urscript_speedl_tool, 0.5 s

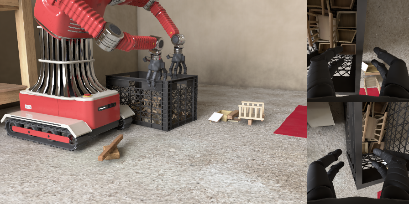R 19 236 1690, 4 94 35, 59 -30 75, 75, tips 19 -46 146, 18 45 146, -18 45 146, -18 -46 146. L 161 235 1975, 0 100 0, 62 0 79, 75, tips 18 46 147, 18 -45 147, -18 -45 147, -18 45 147. Camera 511, 0 20 98, 100 1 0

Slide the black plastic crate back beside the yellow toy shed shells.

speedl(in_tool([0.000, -0.004, -0.122, 0.00, 0.00, 0.00]), a=5) # right
rq_move(101) # right
set_thumb([0.000, 0.000, 0.000]) # right
set_index([0.000, 0.000, 0.000]) # right
set_middle([0.000, 0.000, 0.000]) # right
set_ring([0.000, 0.000, 0.000]) # right
speedl(in_tool([0.000, -0.001, -0.122, 0.00, 0.00, 0.00]), a=5) # left
rq_move(103) # left
set_thumb([0.000, 0.000, 0.000]) # left
set_index([0.000, 0.000, 0.000]) # left
set_middle([0.000, 0.000, 0.000]) # left
set_ring([0.000, 0.000, 0.000]) # left
